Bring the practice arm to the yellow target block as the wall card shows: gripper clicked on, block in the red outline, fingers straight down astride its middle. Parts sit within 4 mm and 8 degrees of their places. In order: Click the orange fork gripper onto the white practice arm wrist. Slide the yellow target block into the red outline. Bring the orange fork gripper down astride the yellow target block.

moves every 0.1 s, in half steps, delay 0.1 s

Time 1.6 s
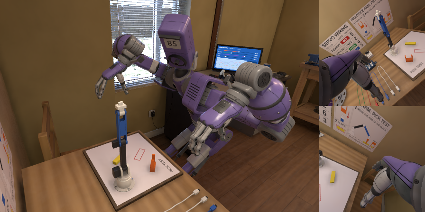C526 R457581448500600500411500455096t515488623i521606624m504606625r487607622e454551529 L543583369500600500589500545096t515512623i521394624m504394625r487393622e612586402

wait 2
R500502500
Re498496501 L500502500e506494504
Le510492509
Re499492503 Le509488507
Re499492503 Le509488507
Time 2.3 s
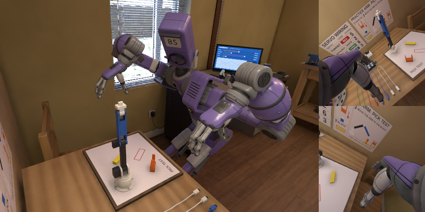C526 R457581448500600500411500455096t515488623i521606624m504606625r487607622e454550529 L543583369500600500589500545096t515512623i521394624m504394625r487393622e613585403

Re499488503 Le512484508
R500502500e499486503 Le513482510
Re499486503 Le514480512
Re499484503 Le516478513
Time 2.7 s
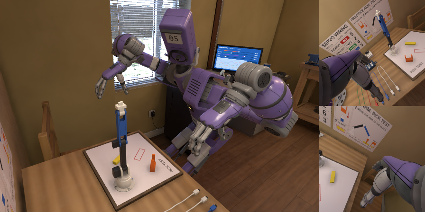C526 R457581448500600500411500455096t515488623i521606624m504606625r487607622e453547530 L543583369500600500589500545096t515512623i521394624m504394625r487393622e616581405

Re499482503 Le516476513
Re499480503 Le516474513
Re497482503 L500502500e516474513
Re497480503 Le516472513
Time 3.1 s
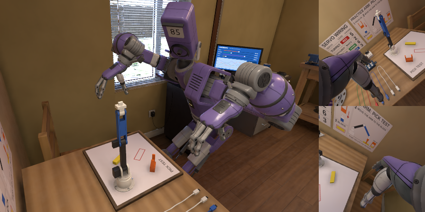C526 R457581448500600500411500455096t515488623i521606624m504606625r487607622e453544530 L543583369500600500589500545096t515512623i521394624m504394625r487393622e619577407

Re499478503 Le516468513
R500502500e499480503 Le514470512
R500502500e499480503 Le513472510
Re499480503 Le513470510
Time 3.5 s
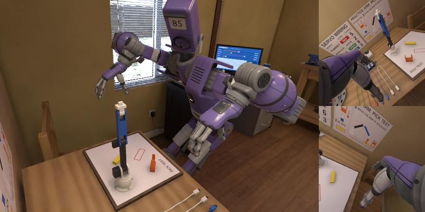C526 R457581448500600500411500455096t515488623i521606624m504606625r487607622e453539531 L543584369500600500589500545096t515512623i521394624m504394625r487393622e622571410

Re501480502 Le512470512
Re501480502 Le510470509
Re501480502 Le509472507
Re503480501 Le508470509
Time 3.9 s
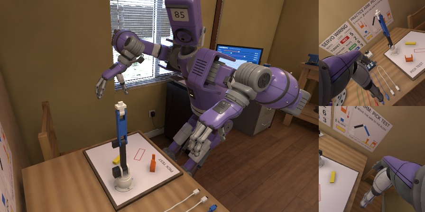C526 R457581448500600500411500455096t515488623i521606624m504606625r487607622e453535531 L543584369500600500589500545096t515512623i521394624m504394625r487393622e624564412

Re503476501 Le510466509
Re504474500 Le510460509
R500502500e507472501 L500502500e512460508
Re507474501 Le509460505
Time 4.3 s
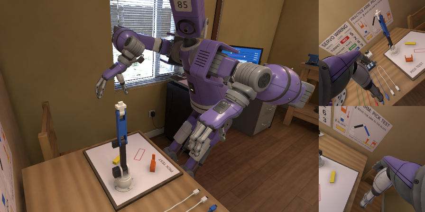C526 R457581448500600500411500455096t515488623i521606624m504606625r487607622e454530531 L543584369500600500589500545096t515512623i521394624m504394625r487393622e627557413

Re507476501 Le507464506
Re509476501 Le508464503
Re512476502 Le507464501
Re513474501 Le507460501
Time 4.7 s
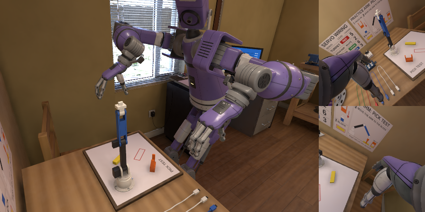C526 R457582448500600500411500455096t515488623i521606624m504606625r487607622e455524531 L543584369500600500589500545096t515512623i521394624m504394625r487393622e629549414

Re516472502 L500498500e506460499
Re518474501 Le506460498
R500498500e518478501 L500498500e506466498
Re516482502 Le503474497
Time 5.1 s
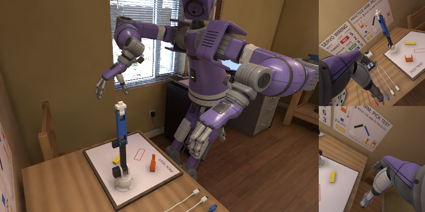C526 R457582448500600500411500455096t515488623i521606624m504606625r487607622e459518531 L543584369500600500589500545096t515512623i521394624m504394625r487393622e630540414

R501500502e512488502 Le501482497
R500496500e510488502 L500496500e502484499
Re509490501 Le502488499
R500494500 L500496500
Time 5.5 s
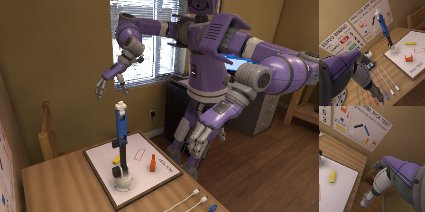C526 R457582448500600500411500455096t515488623i521606624m504606625r487607622e462515531 L543584369500600500589500545096t515512623i521394624m504394625r487393622e630535414

hold
hold
hold
hold
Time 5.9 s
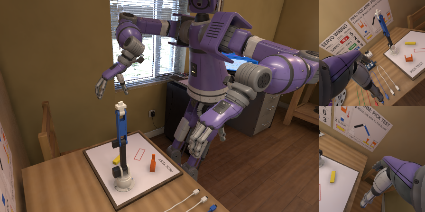C526 R457581448500600500411500455096t515488623i521606624m504606625r487607622e462515531 L543584369500600500589500545096t515512623i521394624m504394625r487393622e631535414

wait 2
L498500501
L493504505500502500500
L489508509500504500500
Re502500499 L482512514500506500500e494506496
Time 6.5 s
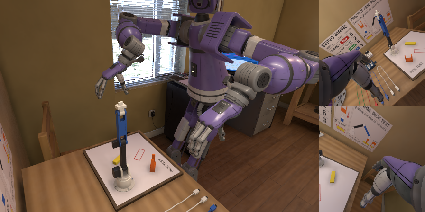C526 R457581448500600500411500455096t515488623i521606624m504606625r487607622e462514532 L542584370500600500589500545096t515512623i521394624m504394625r487393622e630535413

L477516518501508502500e489514496
L473518523501510502500e486514493
L468522527498512501500e486516493
L462522534498514501500e483514490
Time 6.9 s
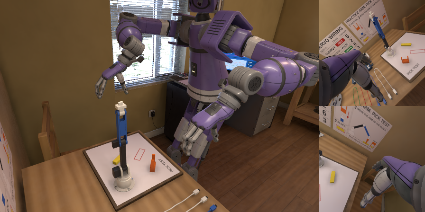C526 R457581448500600500411500455096t515488623i521606624m504606625r487607622e463514532 L538587373500600501592500540096t515512623i521394624m504394625r487393622e628537412

L459522537499514503500e480514489
L457524542499516503500e476520489
L454524546497518503500e476518489
L452522549496522502500e472516486
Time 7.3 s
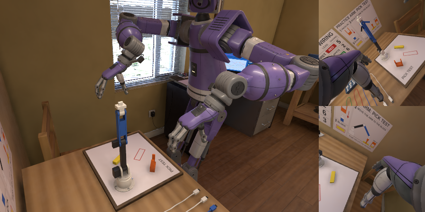C526 R457581448500600500411500455096t515488623i521606624m504606625r487607622e463515532 L529593381499600499595501530096t515512623i521394624m504394625r487393622e624540410

R500500500 L453522553494522502500e469512485
L456520554494522502500e472510486
L458516555494524502500e472508486
L462516553493524503500e472504486
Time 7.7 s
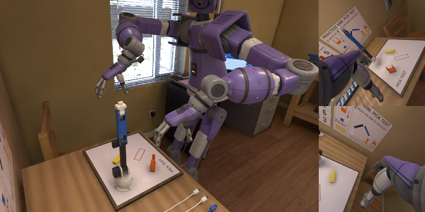C526 R457581448500600500411500455096t515488623i521606624m504606625r487607622e463515532 L519597392498600496599503514096t515512623i521394624m504394625r487393622e618542406

L467514554493524503500
L470512552492524501500e475498487
L476512550492524501500e475494487
L481512547492522501500e479490487
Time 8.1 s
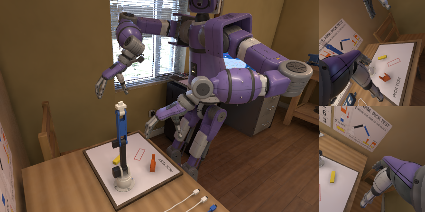C526 R457581448500600500411500455096t515488623i521606624m504606625r487607622e463514532 L512600404495599490600504495096t515512623i521394624m504394625r487393622e611543403

L487512545492522501500e479488487
L491508539490522502500e482484488
L498508536491520499500e485484491
L500508530491518499500e488484492
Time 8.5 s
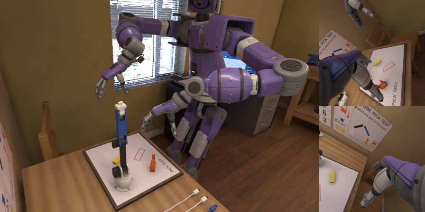C526 R457581448500600500411500455096t515488623i521606624m504606625r487607622e462515532 L508603413493598484598504478096t515512623i521394624m504394625r487393622e607540401

L504510529492516501500e491484493
L507510525494514501500e492484492
L507506521496514500500e493486494
L508504518496512500500e496486495
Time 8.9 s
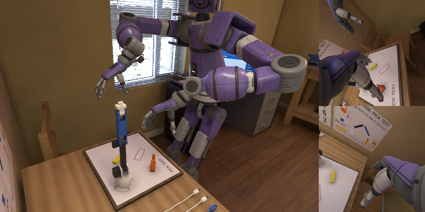C526 R457581448500600500411500455096t515488623i521606624m504606625r487607622e462515532 L509605419490597479594502465096t515512623i521394624m504394625r487393622e604536399

L508504514496510500500e497488497
L510506513496508500500e497490499
L507504510496508500500e499492498
L506502508497506499500e499494498
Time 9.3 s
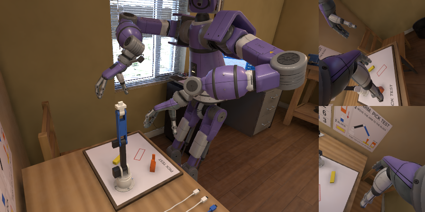C526 R457581448500600500411500455096t515488623i521606624m504606625r487607622e463514532 L511606422489597477591501459096t515512623i521394624m504394625r487393622e604535398

L505504507e499496498
L503500503498502501500
hold
hold
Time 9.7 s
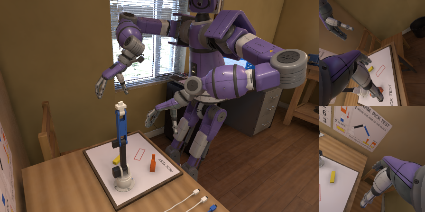C526 R457581448500600500411500455096t515488623i521606624m504606625r487607622e463514532 L512606423488596475590500456096t515512623i521394624m504394625r487393622e604534398

hold
B501500502
B505499512
B513499528
B520499544
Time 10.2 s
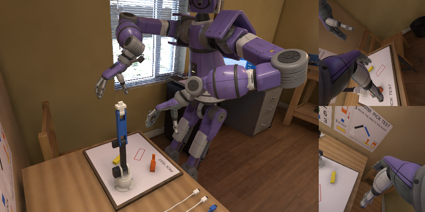C526 R458581447500600500412500453096t515488623i521606624m504606625r487607622e462514530 L513606423488596475590500457096t515512623i521394624m504394625r487393622e605534399

B526498557
B530498566
B531498567
B529498564
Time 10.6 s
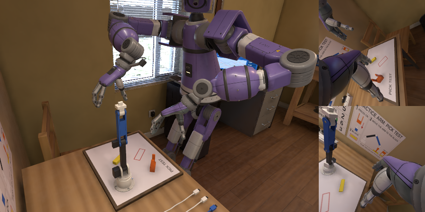C526 R460581426500600500420500440096t515488623i521606624m504606625r487607622e451514509 L519606411492596473596500472096t515512623i521394624m504394625r487393622e614533402

R502500499 B526499556
B521499545
B513499530
B505499513
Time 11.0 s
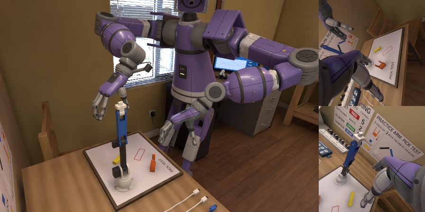C526 R467581405500600500432500427096t515488623i521606624m504606625r487607622e444514485 L527606400497596472599500489096t515512623i521394624m504394625r487393622e622533408

hold
hold
hold
hold
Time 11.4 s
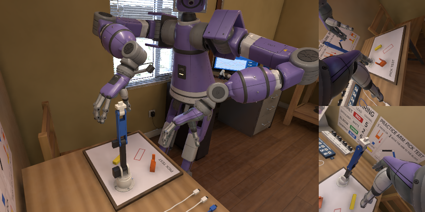C526 R469581403500600500433500426096t515488623i521606624m504606625r487607622e444514482 L529606399498596472600500491096t515512623i521394624m504394625r487393622e623533409

hold
L501500502
hold
hold
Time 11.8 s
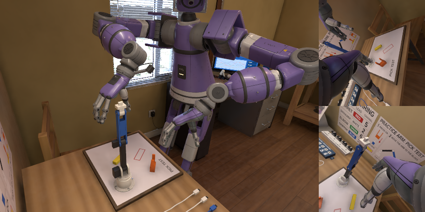C526 R469581402500600500433500426096t515488623i521606624m504606625r487607622e444514482 L529606399498596472600500491096t515512623i521394624m504394625r487393622e623534409

hold
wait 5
R490500517 L481504502t500495501i500505501m500505500r500505500
R477500538 L460512504t500490501i500510501m500511500r500511500
R463500562 L437518505t500489501i500512501m500512500r500512500
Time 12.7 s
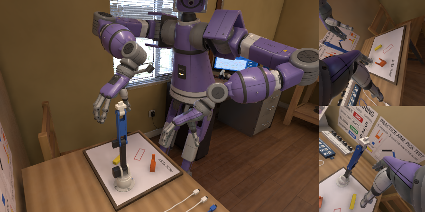C526 R468581404500600500433500426096t515488623i521606624m504606625r487607622e443514483 L527607399497596472600500491096t515511623i521396625m504395625r487395622e622535408

R453500579 L423522507t500487500i500512500m500512500r500512500
R447500590 L416528508t500488500i500511500m500512500r500512500
R447500595 L420532506t500488500i500511500m500512500r500512500
R447500595 L441538506t500498500i500500499m500501500r500506500
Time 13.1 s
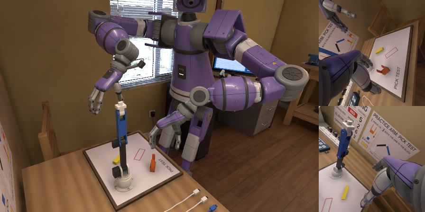C526 R459581419500600499433499426096t515488623i521606624m504606625r487607622e433513499 L512612401498596473600500491068t515495624i521412626m504411625r488411622e609549404

R446502593 L465540504t500489500i500505500m500502500r500505500
R446500593 L486534504t500499500i500502500m500503500r500502500
R447500595e485498616 L496524502t500497500i500505500m500505500r500503500
R445500595 L500514500i500501500m500502500r500502500
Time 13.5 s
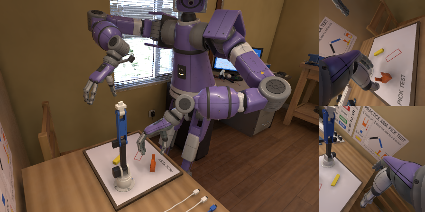C526 R447581440500600499433499426096t515488623i521606624m504606625r487607622e426513522 L503620402498596473600500491053t515485625i521418625m504417625r488419622e601557404

R446500593 Lt501485498i500508499m500503499
R446502593 Lt500499500i500502500m500502500
R451500584 Lt500494499i500505500m500504500
R460500569 Lt499506500i500498500m500501500
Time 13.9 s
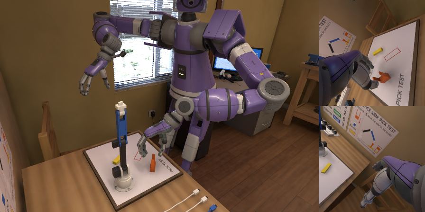C526 R434581463500600499433500426096t515488623i521606624m504606625r487607622e428516555 L503621402498596472600500491043t515480624i521424625m504421625r488421622e600558404

R467500555 Lt500504500i500498500
R476502541 Lm500499500
R483500527
R492500512
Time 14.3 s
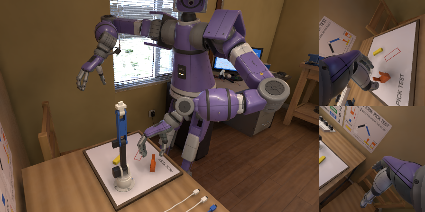C526 R428581473500600500433500425096t515488623i521606624m504606625r487607622e432519565 L503621402497596472600500491047t515484624i521422625m504422625r488421622e601558404

hold
hold
hold
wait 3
L502514499500502500500t500495500i500505500m500505500r500505500
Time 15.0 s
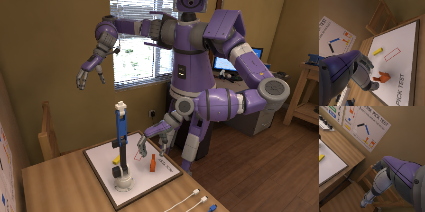C526 R427581475500600500433500426096t515488623i521606624m504606625r487607622e432519567 L503621402498596472600500491047t515484624i521422625m504422625r488421622e600558404

L502530499
L500542500m500505500r500505500
L500548500t500496500i500504500m500505500r500505500
L500548500i500504500m500505500r500505500
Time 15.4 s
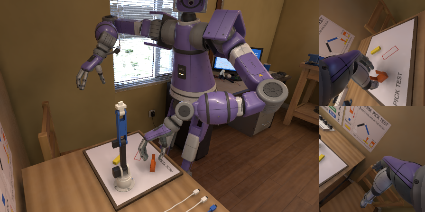C526 R427581474500600500433500426096t515488623i521606624m504606625r487607622e432519567 L503628401497596472600500491038t515480624i521427625m504427625r488426622e600562406

L501542502t500497500i500504500m500505500r500505500
L502530499t500497500i500504500m500505500r500505500
L500520500t500497500i500504500m500505500r500505500
L500508500t500496500i500504500m500505500r500505500
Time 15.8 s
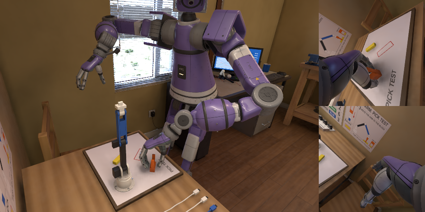C526 R427581474500600500433500426096t515488623i521606624m504606625r487607622e432519567 L503636401497596472600500490029t515476624i521432625m504433625r488432622e599564407

Lt499496500i500504500m500505500r500505500
Lt499496500i500504500m500505500r500505500
L500500500t500496500i500504500m500505500r500505500
Lt500501500i500504500m500501500r500505500
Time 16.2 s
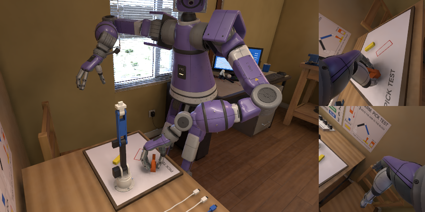C526 R427581474500600500433500426096t515488623i521606624m504606625r487607622e432519567 L503637401497596472600500490019t515472624i521437625m504439625r488439622e598565408

Lt500501500i500505500m500499500r500505500
Lt500495499i500501499m500502499
L500498500t501487497i500503498m500504498
L500480500t502481495i500506498m500506498
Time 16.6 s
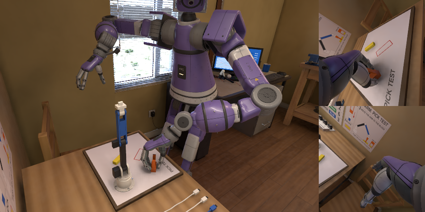C526 R427581474500600500433500426096t515488623i521606624m504606625r487607622e432519567 L503637402497596472600500491018t515473624i521440625m504440625r488445622e598565408

L500458500t502482495i499508498
L499440498502502499500t501484495i499509497m500506498
L497426499502506499500i499510496m500507497e505458476
L493412494500514500500
